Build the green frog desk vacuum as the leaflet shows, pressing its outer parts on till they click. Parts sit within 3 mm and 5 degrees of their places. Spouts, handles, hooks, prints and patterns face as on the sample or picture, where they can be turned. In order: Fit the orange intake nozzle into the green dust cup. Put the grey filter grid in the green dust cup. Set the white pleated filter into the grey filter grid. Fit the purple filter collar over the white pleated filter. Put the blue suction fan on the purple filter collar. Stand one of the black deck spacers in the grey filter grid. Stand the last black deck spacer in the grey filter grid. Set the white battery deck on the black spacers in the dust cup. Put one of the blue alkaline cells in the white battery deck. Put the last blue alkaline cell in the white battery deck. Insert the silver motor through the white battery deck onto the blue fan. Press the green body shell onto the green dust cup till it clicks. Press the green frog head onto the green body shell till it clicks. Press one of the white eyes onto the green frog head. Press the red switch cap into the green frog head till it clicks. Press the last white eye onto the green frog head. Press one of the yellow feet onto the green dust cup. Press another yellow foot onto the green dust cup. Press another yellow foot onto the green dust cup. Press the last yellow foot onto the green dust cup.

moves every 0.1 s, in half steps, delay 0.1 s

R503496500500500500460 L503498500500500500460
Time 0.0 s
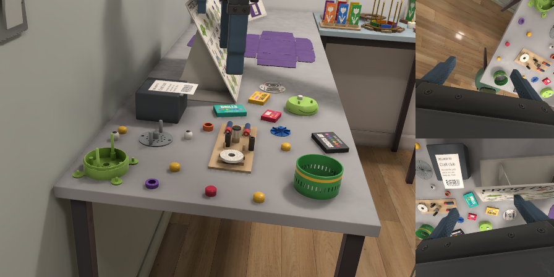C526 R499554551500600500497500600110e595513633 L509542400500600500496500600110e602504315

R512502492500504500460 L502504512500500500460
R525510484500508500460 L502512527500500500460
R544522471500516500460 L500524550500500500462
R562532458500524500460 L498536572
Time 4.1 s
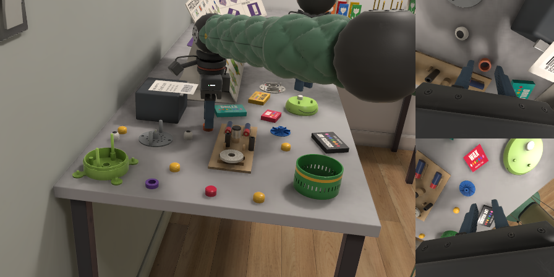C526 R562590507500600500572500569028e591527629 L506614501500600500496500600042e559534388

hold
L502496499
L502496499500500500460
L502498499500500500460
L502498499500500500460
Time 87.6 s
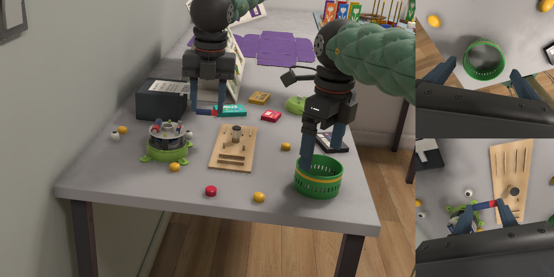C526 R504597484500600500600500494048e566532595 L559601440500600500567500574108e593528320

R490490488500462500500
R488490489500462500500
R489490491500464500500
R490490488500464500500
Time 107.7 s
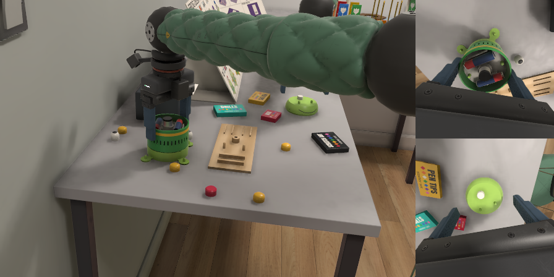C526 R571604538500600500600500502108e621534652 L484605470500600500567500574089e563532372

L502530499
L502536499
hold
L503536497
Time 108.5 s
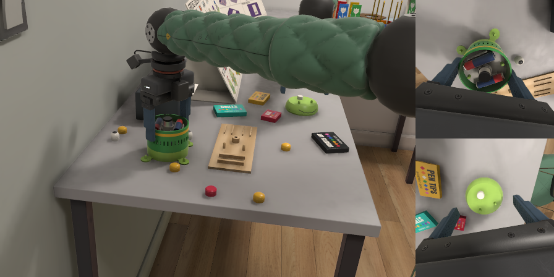C526 R571605538500600500600500502108e620534652 L483605470500600500567500574089e563533373

R502532499 L503498497
R504532499
R506528498
R506522498500500500460 L506488498
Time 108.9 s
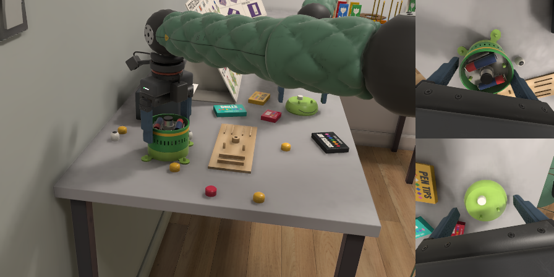C526 R570612538500600499600500502108e620537652 L483606470500600500567500574099e563532372

R504512499500500500460 L504474499
R502504499500500500460 L504458499
L509448495501502502500
R502498499500500500460 L519448489503506503500
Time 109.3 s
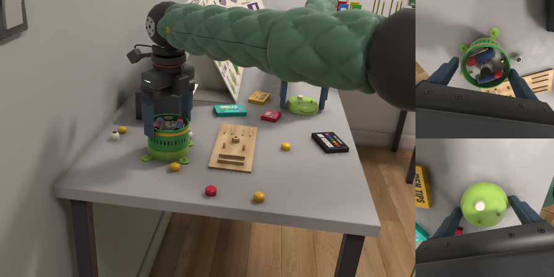C526 R571615538500600499600500502089e620539652 L484600470500600500567500574099e563528370

R502498499501500502490e492494496 L545456470504512505500
R502498499501500502490e492494496 L572470455508516506500
R502498496500500500490e493504495 L585482446509518508500e542500410
Re493504495 L591490447509520508460e542504410
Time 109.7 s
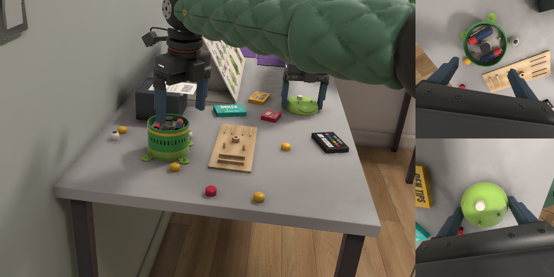C526 R571615538500600500600500502088e620537651 L493592464496600503573500569099e568526359

L592492448511522507460e550510411
L594496447511520507460e554514412
L593496445510520505460
L594498444510520505471
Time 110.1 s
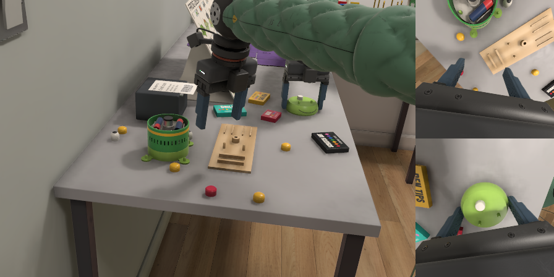C526 R571615538500600499600500502088e620538652 L515591452491599512583501556059e583526332

L593498445511520504500
L595498446511520504500e573518420
L595496446512520505500e579514423
L594498447512520505500e583510425
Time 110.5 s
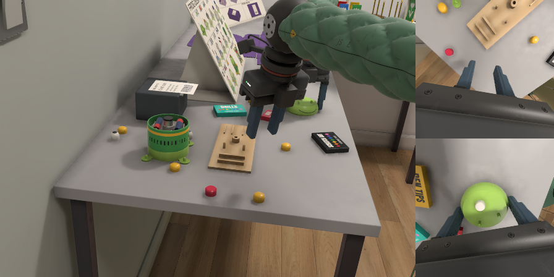C526 R571615538500600499600500502088e620537652 L532590442490597520590500544038e596529318

L594500447513520502500
L590496448511520501500
L582496452510518502500
L571498461510516502500
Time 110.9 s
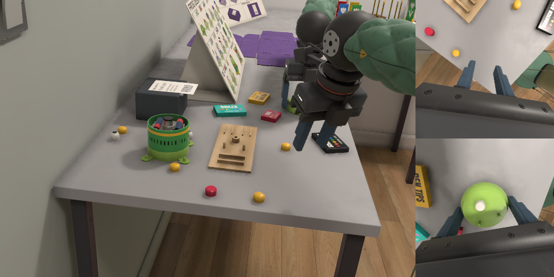C526 R571615537500600499600500502088e620538652 L552590430490595531595500530038e616531301

L552498472506512500500
L536498480504508499500e533500483
L519498492e512498495
Le500500500
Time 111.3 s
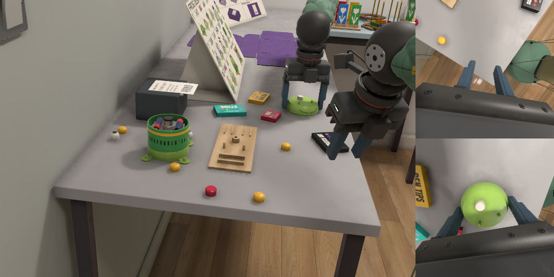C526 R571615537500600500600500502088e620538652 L564590423492593536598500521038e629532293

hold
hold
hold
hold
R503498503
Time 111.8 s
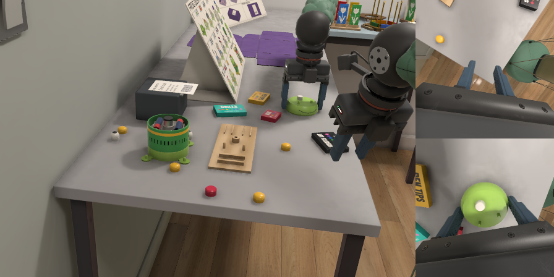C526 R571615537500600500600500502088e620537651 L565590423493593537598499521038e630531293

L501498502
hold
L503498500
L503498500
hold
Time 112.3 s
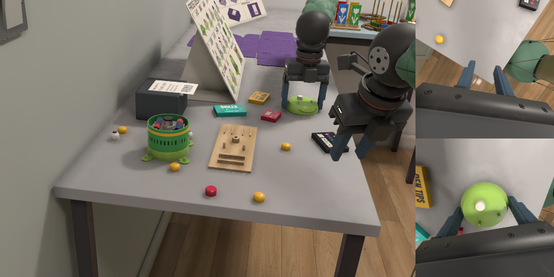C526 R571615538500600500600500502088e620537652 L565590423493593537598499521038e630531293

R500488497500498500500
R496472495500494500500
R480458483500488500500
R455454462500478500500
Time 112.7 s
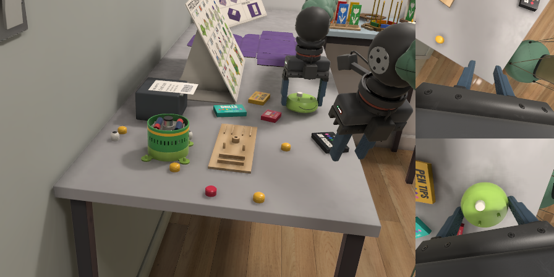C526 R570612537500600500600500505088e620537652 L565590423493593537598499521038e630531293

R434460446500472500500
R423466440501470502500
R422472435501468502500
R420474434500466500500e416490432
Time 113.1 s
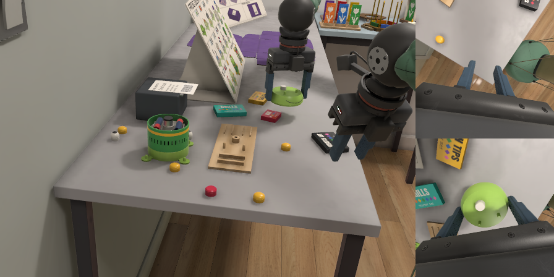C526 R555604526500600500597500526088e606535642 L564590423493593537598499521038e630531293

R420476434498468501500e421490428 Le496502501
R420478437498470501500e428496427
R420478437498468501500e431498425
R420480437500468503500e433498421
